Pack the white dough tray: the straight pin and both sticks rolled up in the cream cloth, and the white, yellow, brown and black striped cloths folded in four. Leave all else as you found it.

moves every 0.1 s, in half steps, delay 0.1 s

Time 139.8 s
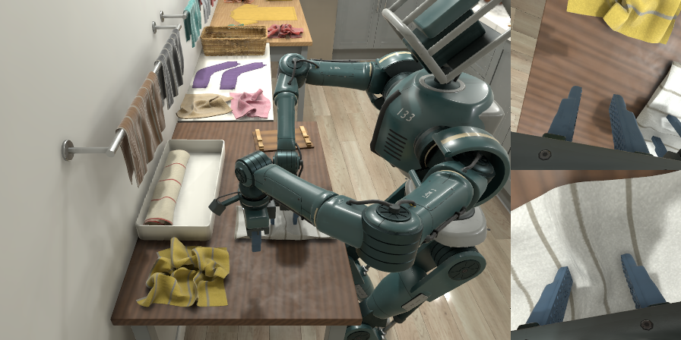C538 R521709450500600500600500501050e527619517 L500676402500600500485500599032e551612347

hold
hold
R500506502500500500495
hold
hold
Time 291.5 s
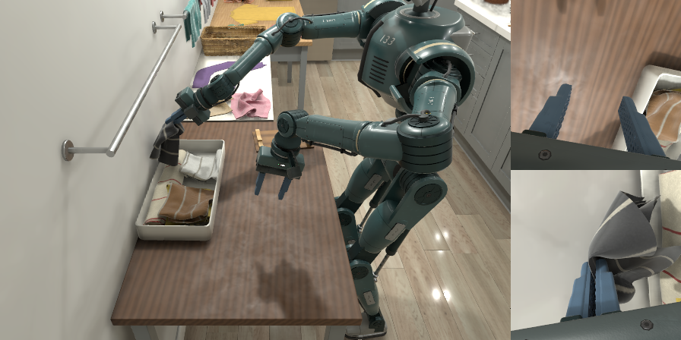C538 R429661514417556500556583500003e527603561 L509669437474597500403474500052e574596386

hold
hold
R498500500
hold
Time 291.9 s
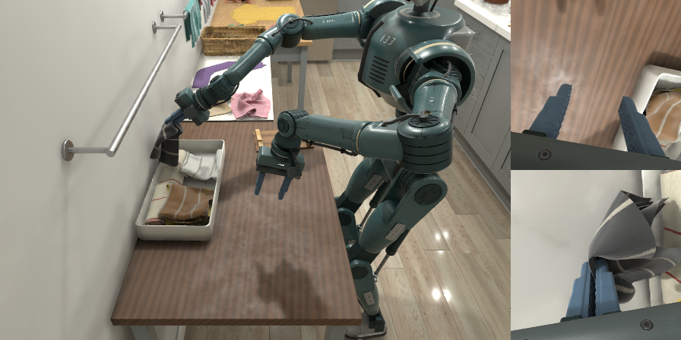C538 R429661514417556500556583500003e527603561 L509669437474597500403474500052e574596386

hold
hold
hold
hold
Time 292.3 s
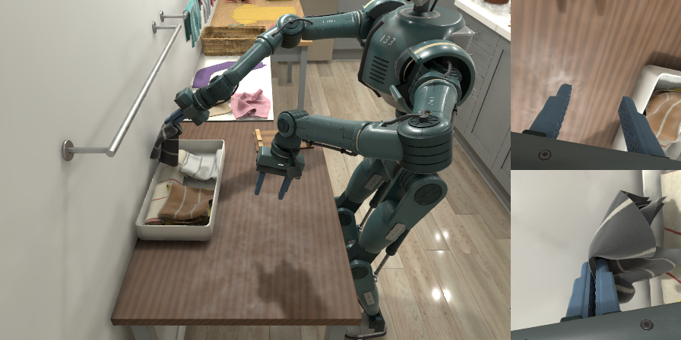C538 R429661514417556500556583500003e527603561 L509669437474597500403474500052e574596386

hold
hold
hold
R504510499
R510522499500500498500
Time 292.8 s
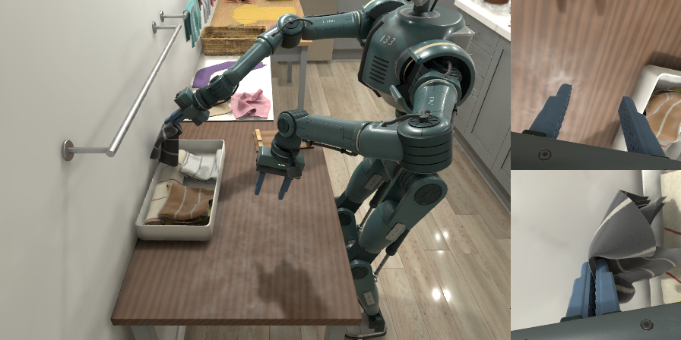C538 R429662514417556500556583500003e527603561 L509669437474597500403474500052e574596386

R521532501501500496500
R532536502500500494500
R541532500500500494500
R546524501500500492500
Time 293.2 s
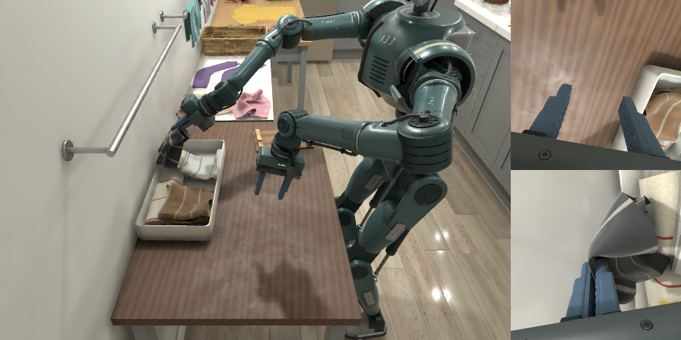C538 R435669514419559500559581501003e527604564 L509669437474597500403474500052e574596386

R548524500500500492500
R546526501500500492500
R539534500500500492500
R535538499500500492500
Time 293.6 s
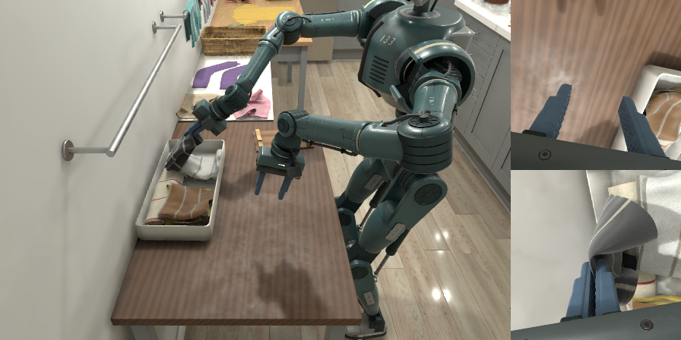C538 R445674514423564500564577501003e526603568 L509669437474597500403474500052e574596386

R533544500500500492500
R531544500500500492500
R531546498500500492500
R529544499500500492500
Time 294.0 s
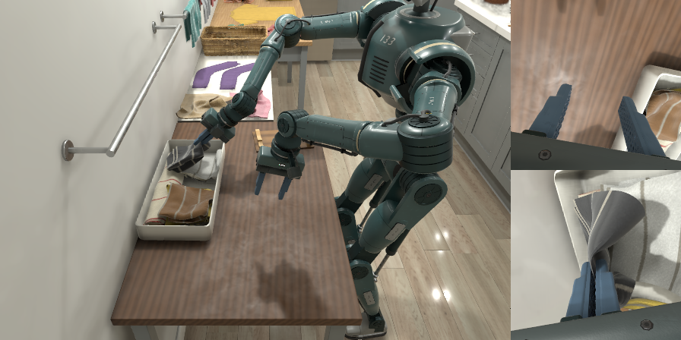C538 R452684514427569500569573501003e526606569 L509669437474597500403474500052e574596386

R527546499500500492500
R525546502500500492500
R520536499499500494500
R514522499499500496500
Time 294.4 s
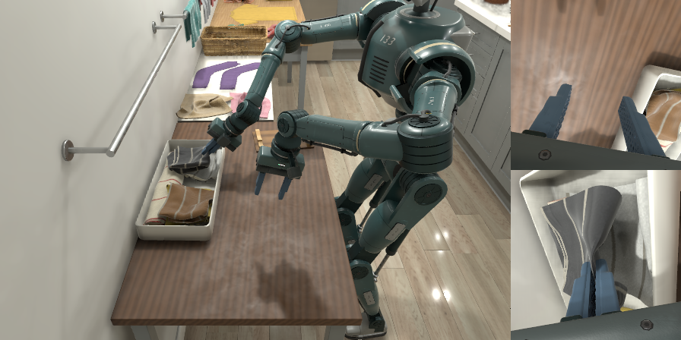C538 R457693514431572499572569501003e527611569 L509669437474597500403474500052e574596386

R506510500
hold
hold
hold
R508502500
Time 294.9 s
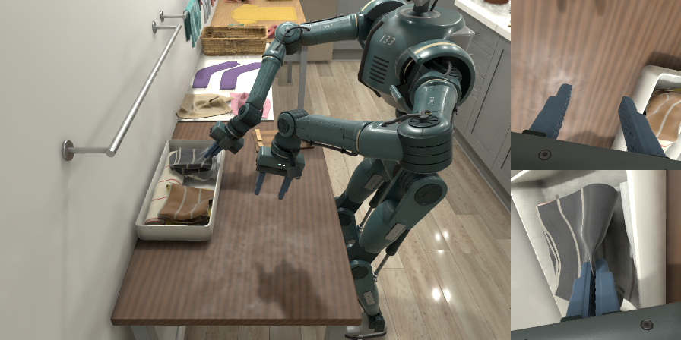C538 R458694514432573499573568501003e527612569 L509669437474597500403474500052e574596386

R515502500500500500513
R506498500
R494492500500500500521
R489492499e500488494
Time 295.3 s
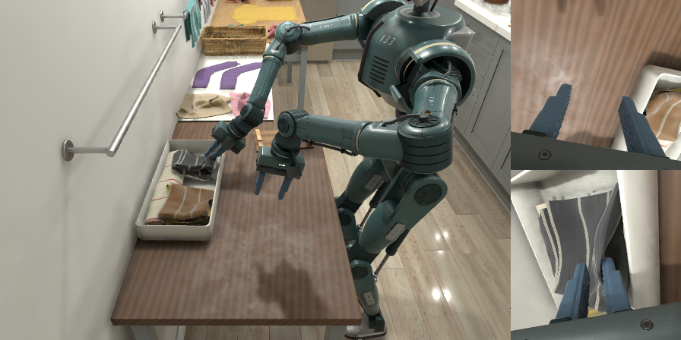C538 R459694514432573499573568501025e527611569 L509669437474597500403474500052e574596386

R492490500e498490492
R496492501
R502492500
R508484500
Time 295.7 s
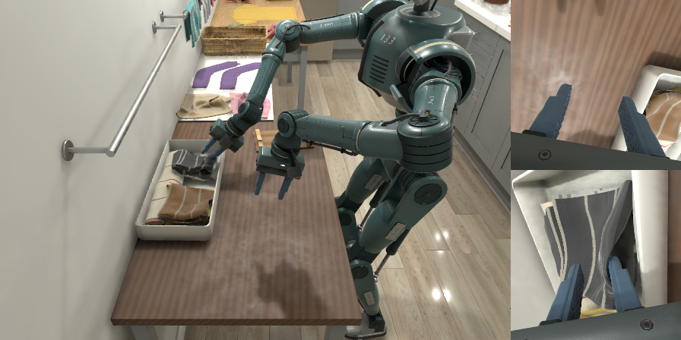C538 R458692514432573499573568501028e527609569 L509669437474597500403474500052e574596386

R515474500
R523464500
R527454499500500498505
R533454502500500494500
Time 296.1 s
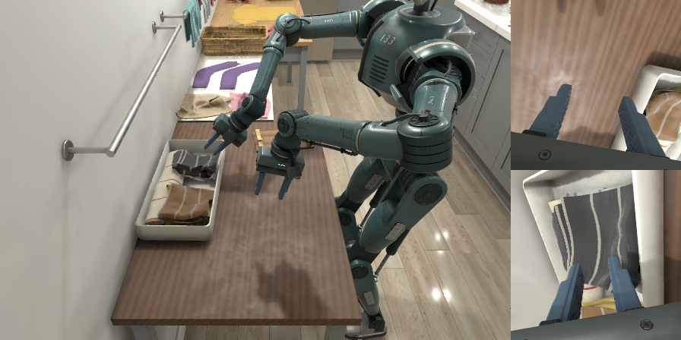C538 R462685514432573499573568501033e526603572 L509669437474597500403474500052e574596386

R537456507500500492504
R538460513499500490500
R540462519501502489504
R539466523501500489500
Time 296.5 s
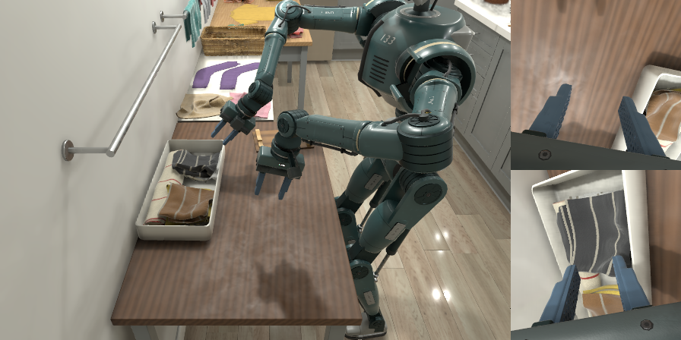C538 R471676517437578500578563501041e527595579 L509669437474597500403474500052e574596386

R540468527499500490504
R539472533499500490500e512464538
R540476535500500492504
R540478535500500492500
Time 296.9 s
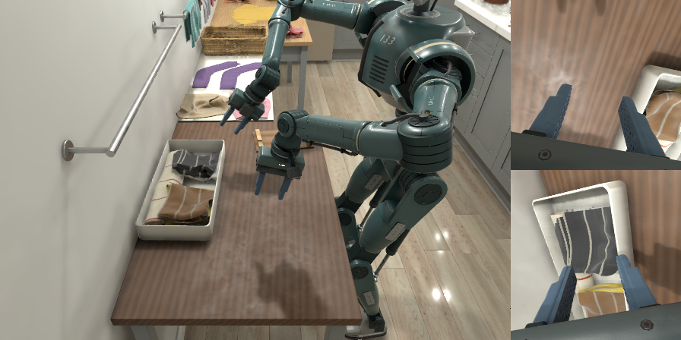C538 R479670524442582499582558501049e529587587 L509669437474597500403474500052e574596386

R538482538500500492500
R530488530500500494500
R519494520500502494500
R509496510
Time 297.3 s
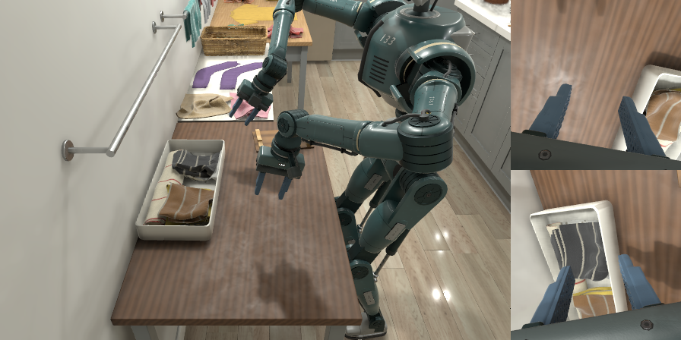C538 R486666530447585500585553500049e532584595 L509669437474597500403474500052e574596386

hold
hold
hold
R506498509 L489500515500500502497
R513496519501500498506 L477500531500500502490
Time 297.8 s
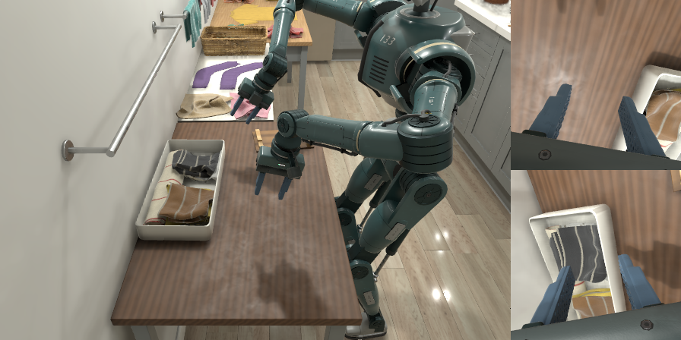C538 R486666531447585500585553500049e533583596 L508669437474597500403474500052e573596386

R517494533500500494500 L466500546500500502500
R520494540500500492507 L458502556501500504494
R521492542500500494500 L454502561e435488543
R523492542500500494504 L454504563499500504494
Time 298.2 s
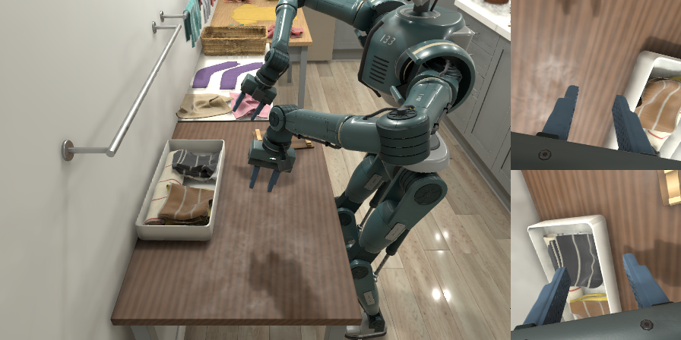C538 R490665538451587500587549501058e536582603 L501669448472596500404472500036e560595393

R522492540500500492500e524486539 L455504561499500504500
R522490540500500492505e526486537 L456504563501500504494
R522490538500500492500e526488537 L455504561501500504500
R520492538500500494503e525492535 L456506563499500504494
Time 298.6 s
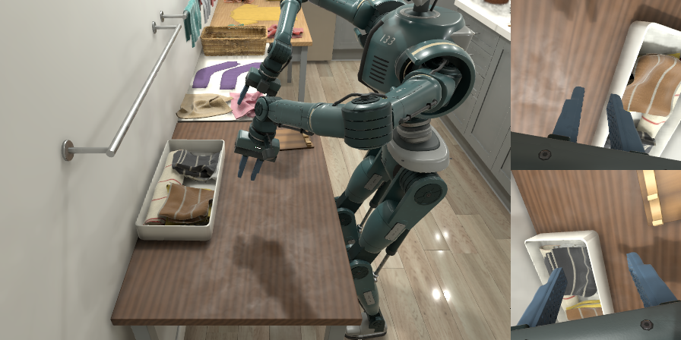C538 R495663546455589500589545501067e542579611 L491670461470595500405470499024e548594404

R519492536500500494500 L456506563499500504500
R521492534500500492500 L455506561501500504497
R521492534500500494500e525510535 L455508561501500504500
R518492532500500494505e527518541 L458510562501500504497
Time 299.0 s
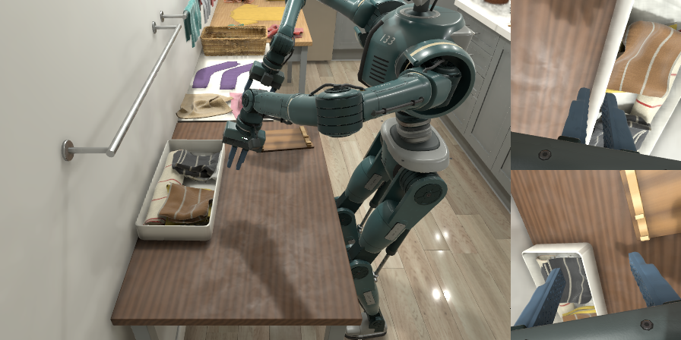C538 R499661554460592500592540501070e547579619 L482672474468595500405468499015e539596417

R516492531500500494500 L458512562499500504500
R516492529500500494500 L460514562499500504497
R516490529 L460516562
R516490529501500496506 L459520560
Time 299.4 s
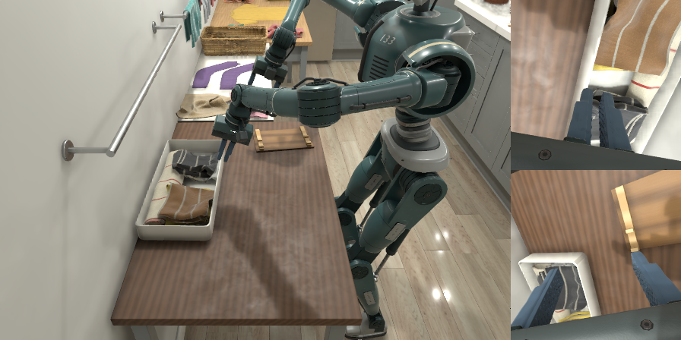C538 R503659561464593500593536501075e553581626 L473674488466594499406466499009e532600431

R518492529500500494500 L459522560501500504500
R517492527500500494503 L461528557501500504491
R517492525500500492500 L462536553501502504500
R517492525500500492500 L465544548499502504500
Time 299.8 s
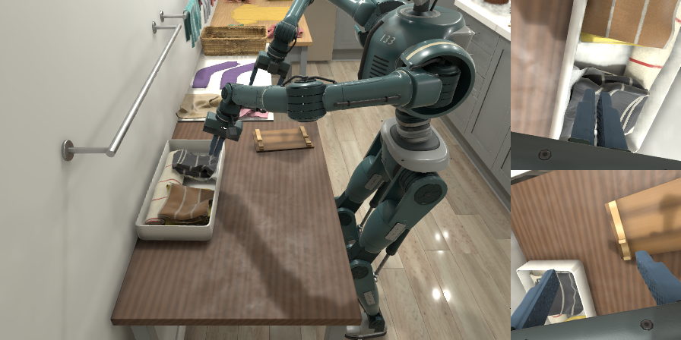C538 R506657567468595500595532501084e558581631 L464680500464593500407464499000e528606447

R513494519500500494500 L473556534
R511496512499500496500 L482564519500500502500
R508498506 L489554507
R505498503501500498500 L496538501
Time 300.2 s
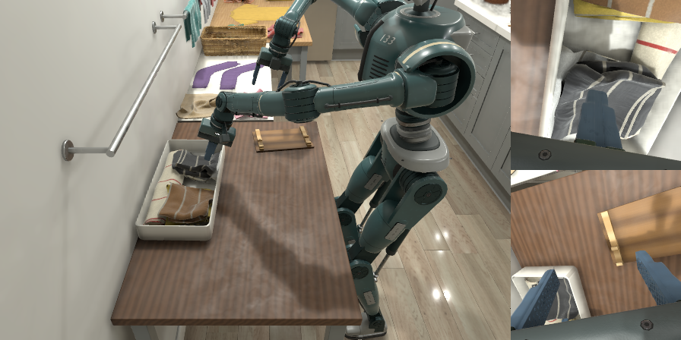C538 R509656570472596499596528501084e562582633 L459692507463593500407463499000e529615457

L498518500
L500506500
hold
hold
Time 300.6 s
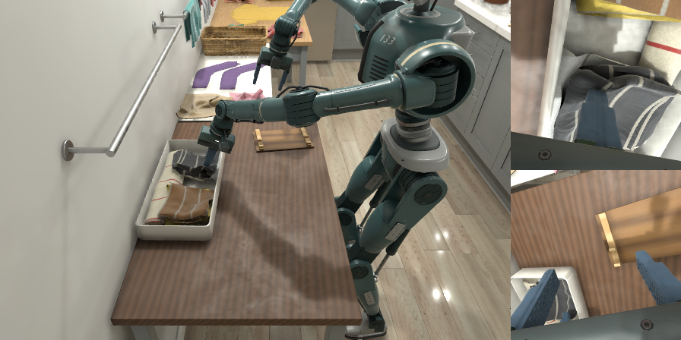C538 R510656571473596500596527501084e561581633 L459696507463593500407463499000e529617458

L497504497
L497508495
L496514493
L496516491
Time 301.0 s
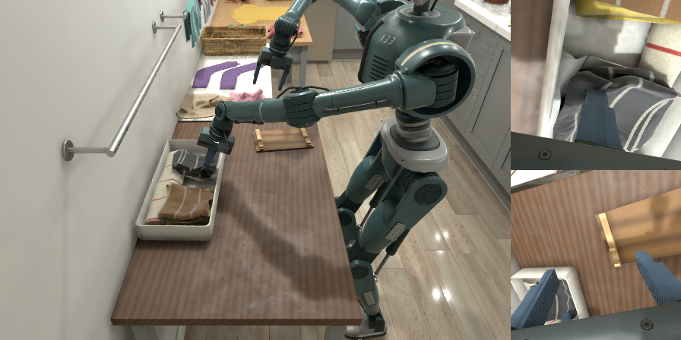C538 R510656571473596500596527501084e561581633 L458697506462593500407462499000e529618458

L494518491
L494520491
L495520495
L494520493
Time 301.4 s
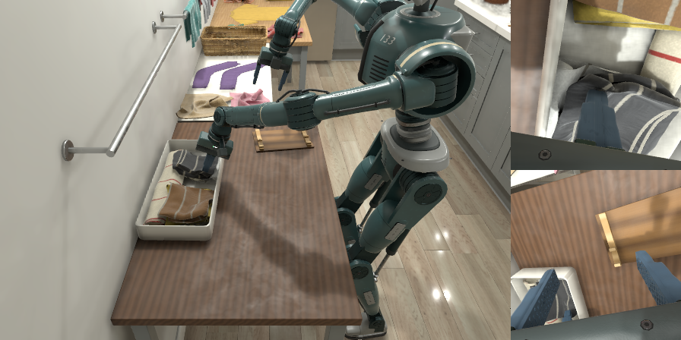C538 R510656571473596500596527501084e561581633 L457701504463593500407463499000e530621459

L497514495
L498510499
L498506500
L500504500
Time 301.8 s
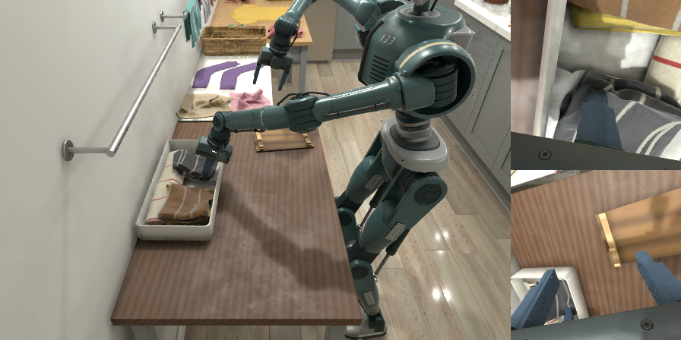C538 R510656571473596500596527501084e561581633 L456704504462593500407462499000e531622461

hold
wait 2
L500504500
L500506500
L500508500
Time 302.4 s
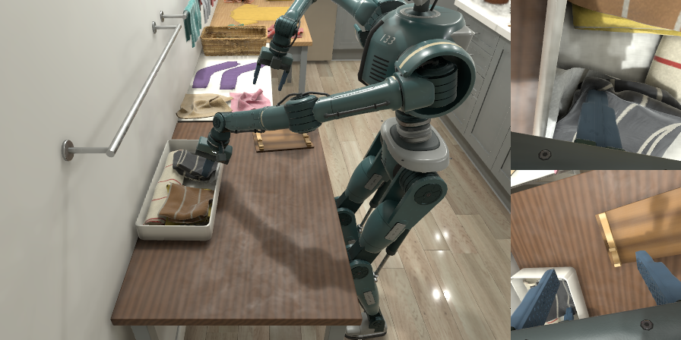C538 R510656571473596500596527501084e561581633 L456704504462593500407462499000e531623461

hold
L500504500
L500504500
hold
hold
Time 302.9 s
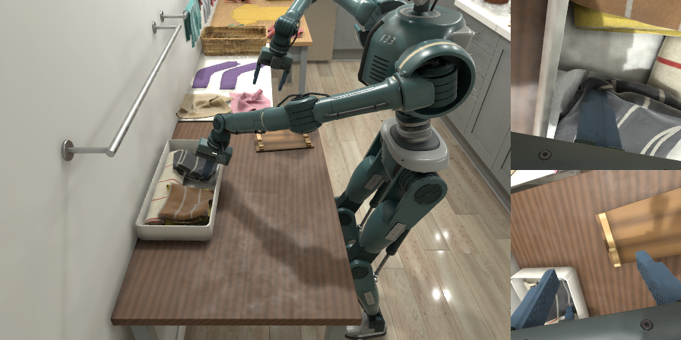C538 R510656571472596500596528501084e561581633 L456705504462593500407462499000e531623461

L500484498
L501466498
L501444498
L505430495
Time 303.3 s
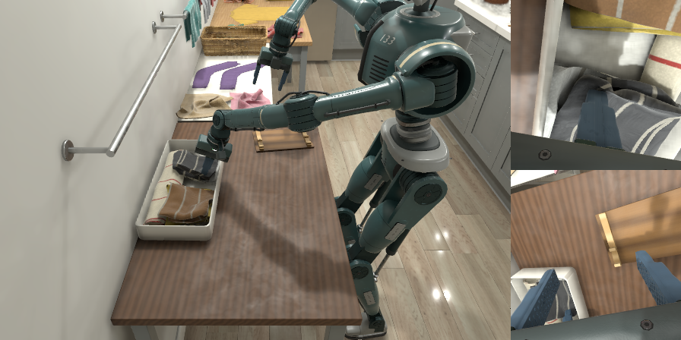C538 R510656571473596500596527501084e561581633 L457699503462593500407462499000e530619457

L512424489
L520430481
L527434475
L531438469500500498513e504444443
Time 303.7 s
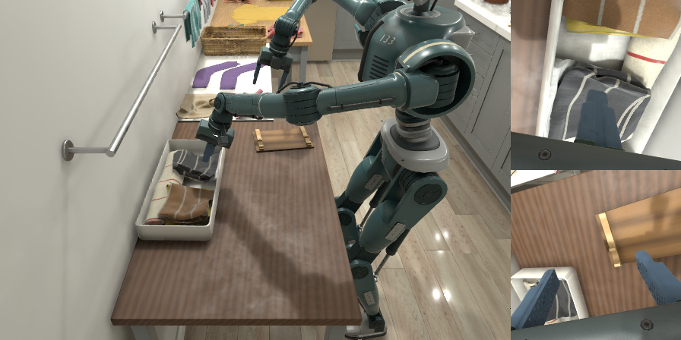C538 R510656571473596500596527501084e561581633 L460683500462593500407462499000e528608446

L536446464
L541454457499500496523
L546464453501500496500
L548466453501498496514
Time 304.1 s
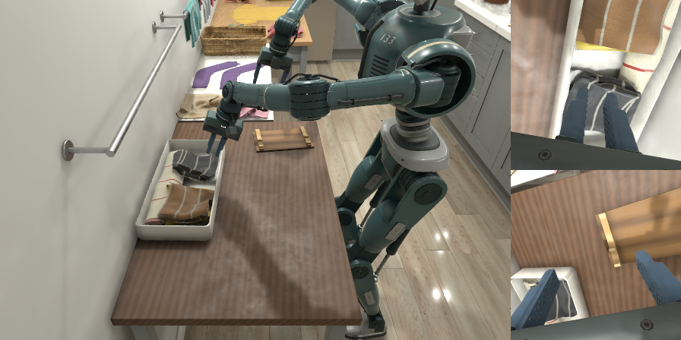C538 R510656571473596500596527501084e561581633 L469673491464593500407464500023e531598433

L550470452
L549472450499500496510
L551474450501500496500
L551476450501500496511
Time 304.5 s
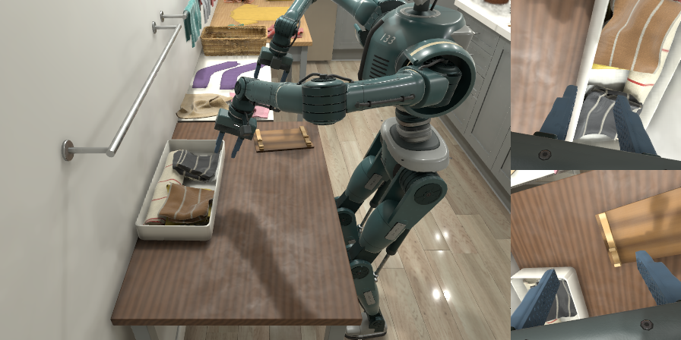C538 R510656571473596500596527501084e561581633 L480666480466594500406466499042e538593419

L553478449499500496500
L551478450499500496511
L553480449499500494500
L553480449500500494511
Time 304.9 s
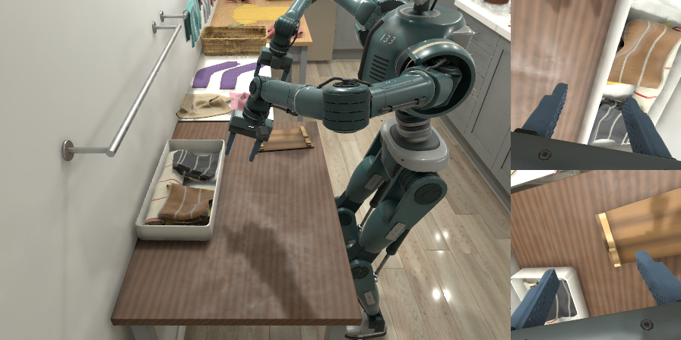C538 R510656571473596500596527501084e561581633 L491661469468595500405468499061e546591407

L555482449
L555482447499500496511
L555486449499500496500
L552488452501500496504
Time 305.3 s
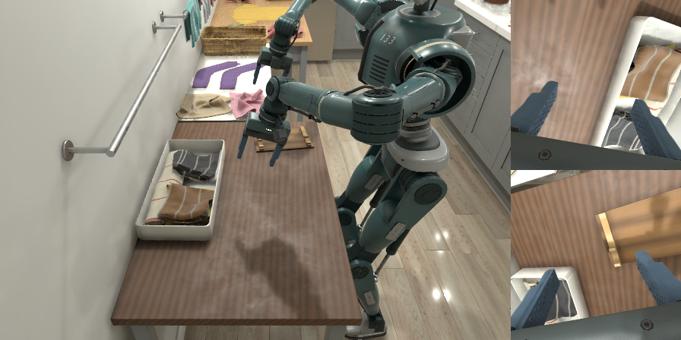C538 R510656571473596500596527501084e561581633 L503657458470596500404470499081e558590396

L542492463
L529494474e532496482
L514498488
L503500497500500498500
